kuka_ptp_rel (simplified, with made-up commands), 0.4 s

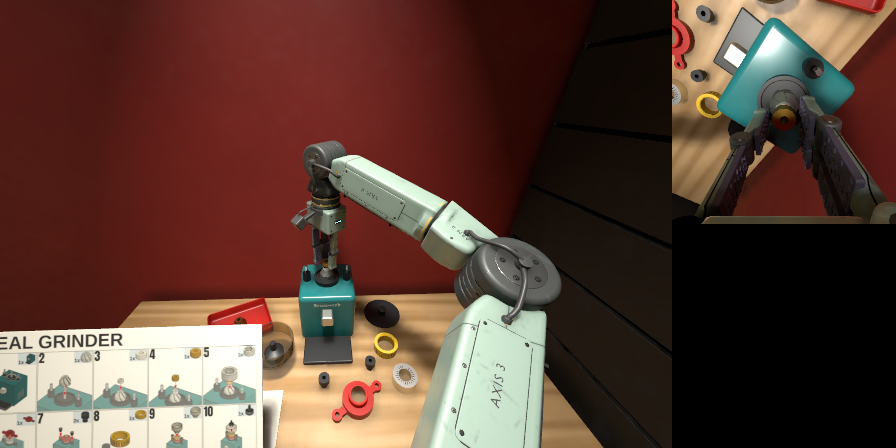R joints 22 107 -74 88 -73 106 -78, 702 213 215, 0 0 -100, 53 85 0, 30. Torso joints 600. Base. Camera 242 30 578, 83 29 -47, 33 -94 0

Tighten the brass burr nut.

PTP_REL {A1 -0.03, A2 -0.19, A3 0.43, A4 0.10, A5 -0.23, A6 0.34, A7 -47.76}
GRIP(24.8)
